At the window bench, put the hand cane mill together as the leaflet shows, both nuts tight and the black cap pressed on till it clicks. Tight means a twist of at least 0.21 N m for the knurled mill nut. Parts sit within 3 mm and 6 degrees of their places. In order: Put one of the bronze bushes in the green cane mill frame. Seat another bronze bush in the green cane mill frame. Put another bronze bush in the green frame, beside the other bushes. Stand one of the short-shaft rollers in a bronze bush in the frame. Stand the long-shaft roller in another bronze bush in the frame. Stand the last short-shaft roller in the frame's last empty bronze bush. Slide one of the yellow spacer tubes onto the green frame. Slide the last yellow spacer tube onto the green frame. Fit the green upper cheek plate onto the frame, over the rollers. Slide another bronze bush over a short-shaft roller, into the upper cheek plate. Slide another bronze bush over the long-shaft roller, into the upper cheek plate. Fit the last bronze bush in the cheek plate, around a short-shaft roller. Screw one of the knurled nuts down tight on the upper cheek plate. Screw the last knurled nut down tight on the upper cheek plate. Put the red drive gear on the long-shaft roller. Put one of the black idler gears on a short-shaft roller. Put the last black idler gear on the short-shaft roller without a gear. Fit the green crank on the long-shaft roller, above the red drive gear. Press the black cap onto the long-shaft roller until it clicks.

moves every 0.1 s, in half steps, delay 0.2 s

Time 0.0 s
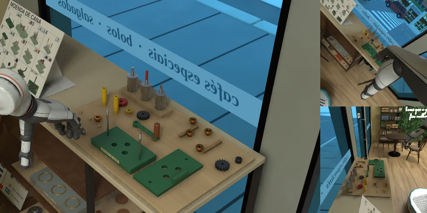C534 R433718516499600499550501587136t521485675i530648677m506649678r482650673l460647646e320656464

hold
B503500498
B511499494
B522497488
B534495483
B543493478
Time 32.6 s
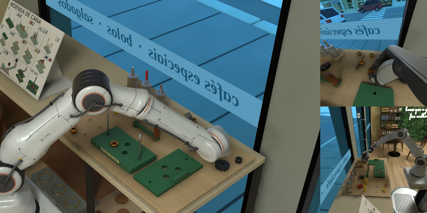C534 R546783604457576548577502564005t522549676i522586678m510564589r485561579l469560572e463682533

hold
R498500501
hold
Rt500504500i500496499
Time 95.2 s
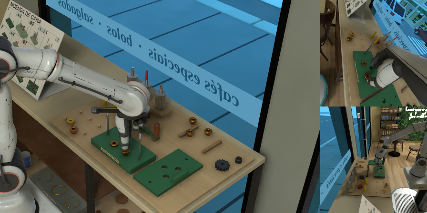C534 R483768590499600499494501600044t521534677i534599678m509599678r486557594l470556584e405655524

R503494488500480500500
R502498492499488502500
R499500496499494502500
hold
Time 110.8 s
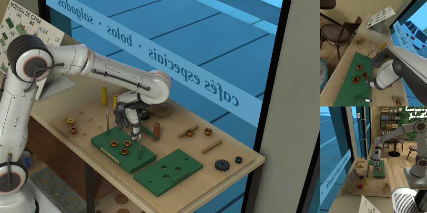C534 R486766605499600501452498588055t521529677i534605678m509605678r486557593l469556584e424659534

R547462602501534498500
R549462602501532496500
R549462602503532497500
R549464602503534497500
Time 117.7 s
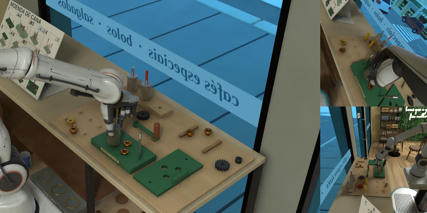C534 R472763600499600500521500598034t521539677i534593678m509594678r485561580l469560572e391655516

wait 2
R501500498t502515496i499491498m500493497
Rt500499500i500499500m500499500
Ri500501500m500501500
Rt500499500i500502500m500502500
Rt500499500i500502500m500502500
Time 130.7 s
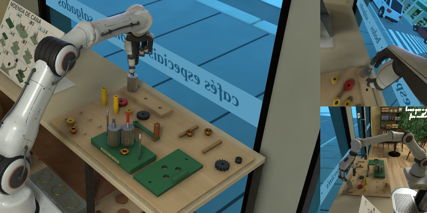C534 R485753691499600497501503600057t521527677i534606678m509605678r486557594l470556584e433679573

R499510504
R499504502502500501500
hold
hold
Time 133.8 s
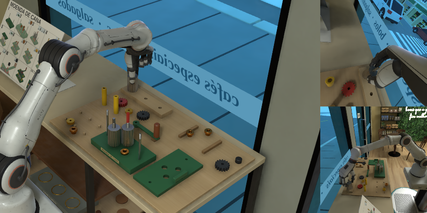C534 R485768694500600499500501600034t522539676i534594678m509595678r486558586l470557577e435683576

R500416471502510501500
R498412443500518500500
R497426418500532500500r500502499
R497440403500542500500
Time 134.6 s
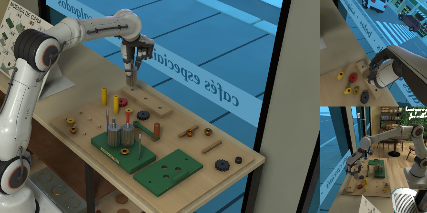C534 R485746672499600501531500595034t521538676i535594678m509595678r486560580l469559573e422664554

R497452397496534499500
R498452395496534501500
R500452396496534501500
R498452395496536501500
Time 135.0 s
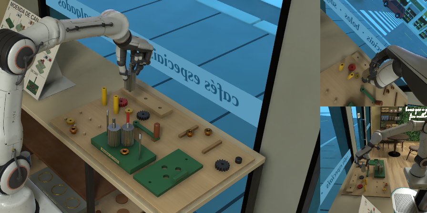C534 R484738650500600501556499583034t521538676i535594678m509595678r486560580l469559573e410656536

R497454397496536501500
R498452395496536499500
R498452395496534499500
R498454395496536501500
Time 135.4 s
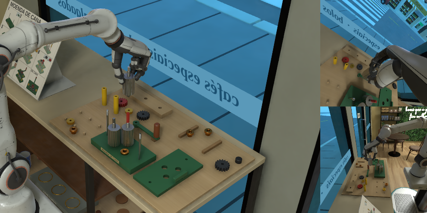C534 R484729628499600501576500565034t521538676i535594678m509595678r486560580l469559573e399655520

R498464393496540501500
R498480393496544501500
R498516408496542501500
R501554427496538501500
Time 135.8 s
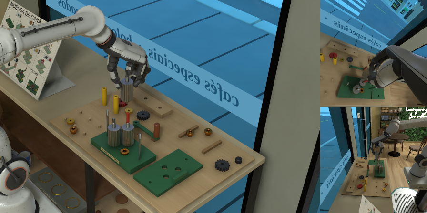C534 R483721606500600501591500541034t521538676i535594678m509595678r486560580l469559573e387657508

R500586458494530500500
R501600482496524501500
R501602496496522501500
R500594500498522501500
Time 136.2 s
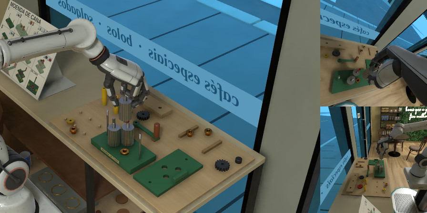C534 R483731590500600501599500514034t521538676i535594678m509595678r486560580l469559573e382659502

R500572500498514499500
R501548498
R499526498
R498514499
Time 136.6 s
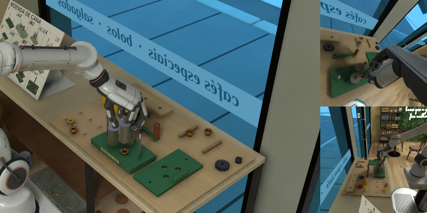C534 R483752590499600500600501500034t521538676i535594678m509595678r486560580l469559573e388657507

R498506499
Rt503528492i497484496m499485495r500501499
hold
R501494498
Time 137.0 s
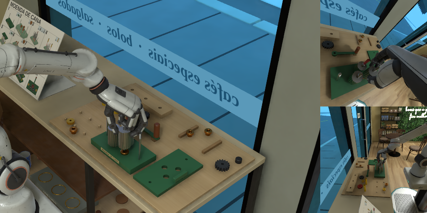C534 R483757590500600499600500500034t521538676i535594678m509595678r486560580l469559573e389656509

hold
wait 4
R500496500
hold
hold
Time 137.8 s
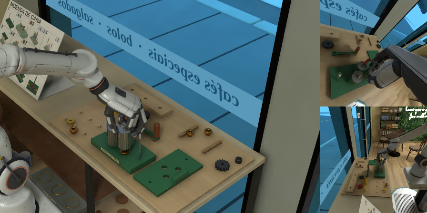C534 R483757589500600499600500500034t522538676i534593678m508594678r486561579l469559572e389656509

hold
R498496499501500498500
R498500501
R498502501
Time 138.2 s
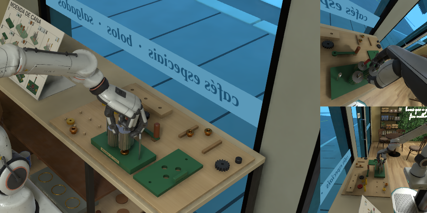C534 R483758590500600499600500500034t522538676i534593678m508594678r486561579l469559572e390656509

R500502500
R501502498
R501502498
R499506498
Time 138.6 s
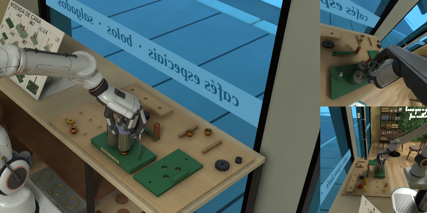C534 R483759590501600499600499500034t522538676i534593678m508594678r486561579l469559572e390656509

R501508498
R501510498
R500508500
R498504499
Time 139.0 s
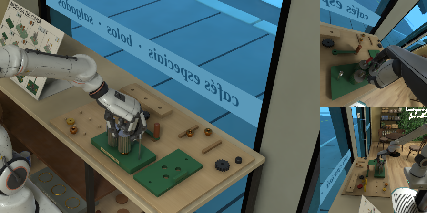C534 R483762590501600499600499500034t522538676i534593678m508594678r486561579l469559572e391656510

hold
hold
R501500498t501515497i498492498m500493498
R501498498t499500500i500499500m500499500
Rt500499500i500501500m500501500
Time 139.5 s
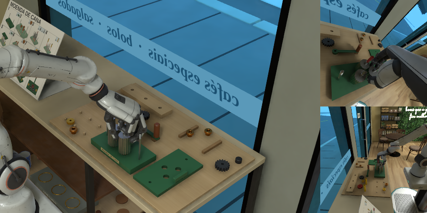C534 R483763590501600500600499500034t522538676i534593678m508594678r486561579l469559572e391656511

Rt500499500i500502500m500502500
Rt500499500i500502500m500502500
Rt500498500i500503500m500503500
Rt501496500i500504500m500504500
Rt500497500r500500501l500500501
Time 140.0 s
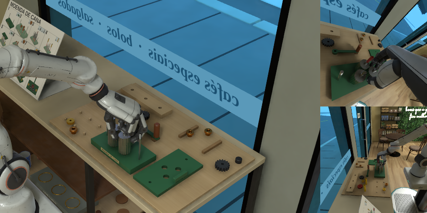C534 R483763590501600500600499500040t521535677i534596679m508597679r486561579l469559572e391656511

R501496498t500500499m500501499r500499502l501497504
R501474498r500497509l501497508
R500450500t500501500r500498506l500499505
R498430499i500500499m501500500r500496506l500499503
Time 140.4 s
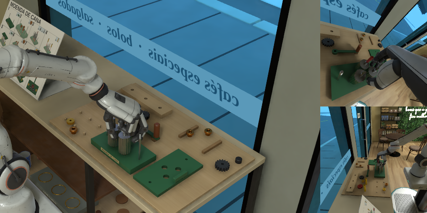C534 R483762590501600499600499500046t521533676i534600679m508600678r486560581l469557575e391656511

R498422501r500498505l500500502
R497412516
R495416538l501501504
R489450574r500501502l501500502
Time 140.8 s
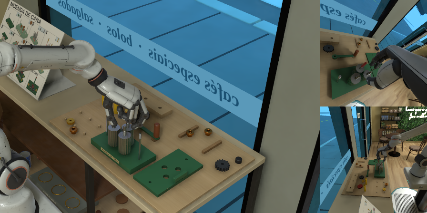C534 R483747590501600500600499500045t521533677i534599678m509600678r486556590l469556580e388657506

R482494601r500501502l501500502
R482526611l500499502
R482536609
R480542609502498501500
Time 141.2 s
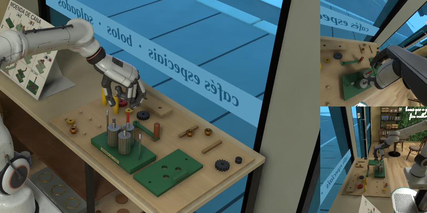C534 R480739607501600499600499499045t521533677i534600678m509600678r486557593l470556583e394655512

R481542607
R481542607
R481542607l501500500
R482540603502498501500
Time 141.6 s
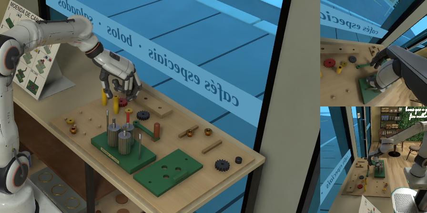C534 R476748631501600498600499500045t521533677i534600678m509600678r486557593l469555585e404655531

R482536595
R487528571
R491518543
R495508525
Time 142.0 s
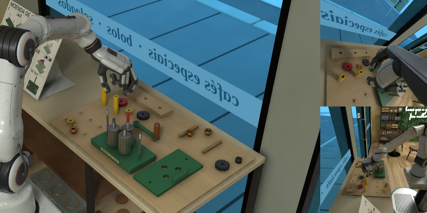C534 R472755651501600498600499501045t521533677i534600678m509600678r486557593l470555585e409660552

R497506516
R500502508
R499502502
hold
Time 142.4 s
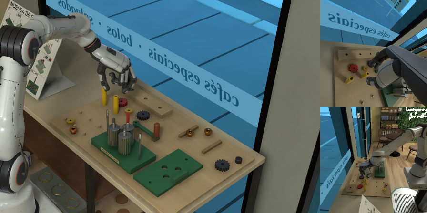C534 R471758658501600499600499501045t521533677i534600678m509600678r486557593l470555585e410663558

R499498498502500501500
hold
hold
R501498496
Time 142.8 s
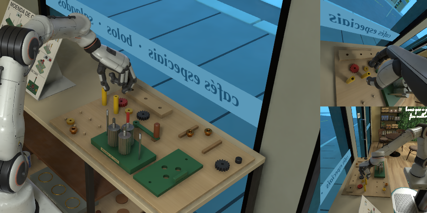C534 R471759659501600500600499501045t521533677i534600678m509600678r486557593l470555585e410663558

hold
hold
R502496494
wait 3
R499502496t500505500i500496500m500495500
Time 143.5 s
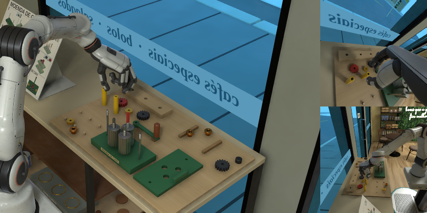C534 R471758659501600500600499501045t521533677i534600678m509600678r486557593l470555585e410663558

R499504496
R499506496t500505500i500496500m500495500
R501508496t500504500i500496500m500495500
R501516496t500504500i500496500m500495500
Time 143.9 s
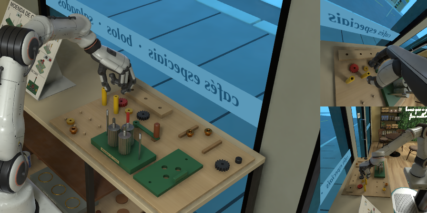C534 R471759658501600500600499501037t522537677i534596678m509595678r486557593l470555585e410663558

R501526496t500504500i500496500m500495500
R499536498t500504500i500496500m500495500
R499538498t500504500i500496500m500495500
R501526496t499504500i500496500m500495500
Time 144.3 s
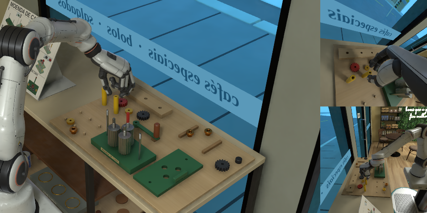C534 R471764658501600500600499501027t522542677i534591678m509589678r486557593l470555585e410664559

R501510496t499505500i500496500m500495500
Rt500505500i500496500m500495500
Rt500505500i500496500m500495500
Rt500505500i500496500m500494500
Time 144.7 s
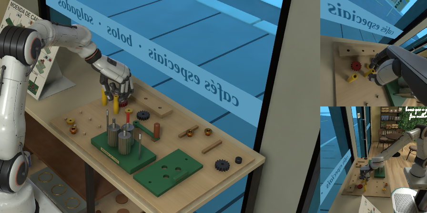C534 R471769658501600500600499501016t521547677i534586678m509583678r486557593l470555585e411665561

Rt500500499i499495500m500500499
Rt500504499i499499500m500498499
Rt501510497i499498499m499496498r500500498l500500498
Rt501514496i499497498m499494498r500500496l501500496
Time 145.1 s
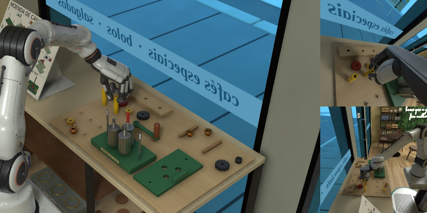C534 R471769658501600500600499501012t521548677i534582678m509580678r486557593l470555585e411665561

Rr500500496
R501492498t500510497i499495498r500500496l501501496
R501470498r500500496l501501496
R499444496m500494497r499500496
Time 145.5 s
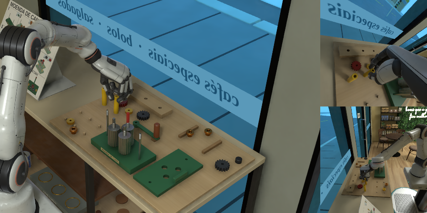C534 R471769658501600500600499501009t522552676i534584678m508580678r486557590l470556581e411665561

R500420494t500510497r499501496l500501497
R505412485r500501496l500501497
R516414453t499511497i499494499r500501496l500501497
R526422418500498500500t499513496i499494498m500493497r500501497l500501497
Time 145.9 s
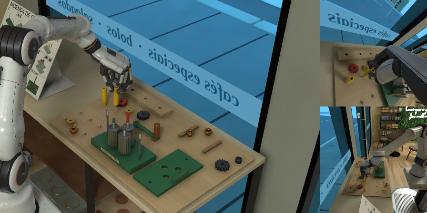C534 R471756658501600500600499501008t522552676i534583678m509579678r486557585l470557577e410663557

R531430396t499511497m500494498r499501497
R534440391t499513496m500493497r499502498l500501498
R534446391t499514496i499494498l500501499
R535448389498498501500r500502499
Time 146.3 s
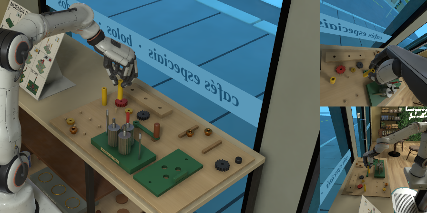C534 R477740640501600501600499502008t522551676i534583677m509579678r486558581l469558573e407657542

R535446387r500502499
R537448388
R537448390
R537450390
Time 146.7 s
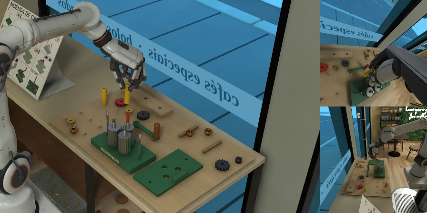C534 R484729617500600501600500503008t522552677i534583677m509579678r486560579l469559572e400655523

R535454387
R534468391496498499500
R529508409
R524548434
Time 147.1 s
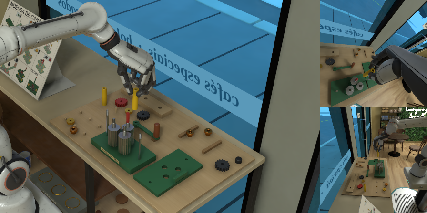C534 R491720596500600501600500503008t522552677i534583677m509579678r486561579l469559572e390656511

R512562466
R503552488
R501536498
R500524500501500498500
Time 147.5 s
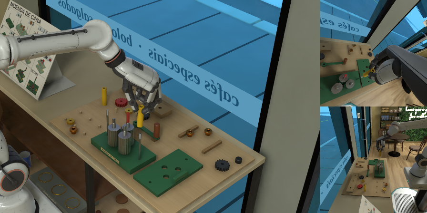C534 R496728581499600500600501504008t522552677i534583677m509579678r486561579l469559572e384657508

R500512500t498512496
Rt498509497i499496499m500495498
R500500500
hold
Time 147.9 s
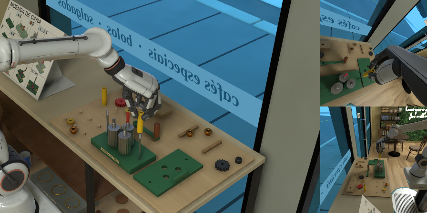C534 R496733581500600500600500504008t522552677i534583677m509579678r486561579l469559572e384657508

Rt498510497
hold
hold
hold
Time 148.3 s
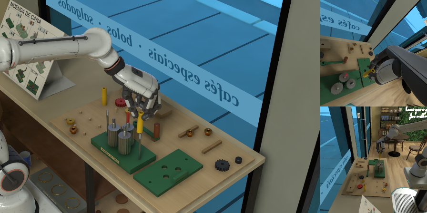C534 R496733581500600500600500504009t521551677i534583678m509580678r486561579l469559572e384657508

R500500500
hold
R500500500
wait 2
R498502499497500497500
R498506499496500493500
R498508501
R498508499499500498500
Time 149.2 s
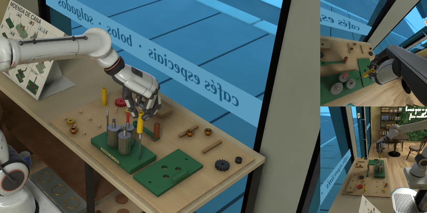C534 R496733581501600499600499504009t521551677i534583678m509580678r486561579l469559572e384657508

R500506500
R500506500
R500506500
R501506498
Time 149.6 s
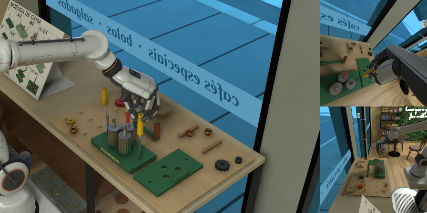C534 R496735581504600497600496504009t521551677i534583678m509580678r486561579l469559572e384657508

R501504498
hold
hold
hold
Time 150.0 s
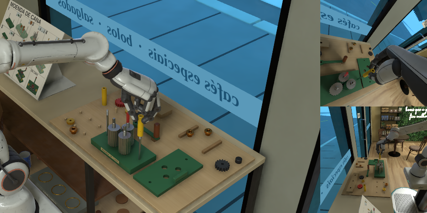C534 R496737581504600497600496504009t521551677i534583678m509580678r486561579l469559572e384657508

R498528499
R498556499
R500572500m499494497
R501568498t498512496i499495498m499493496
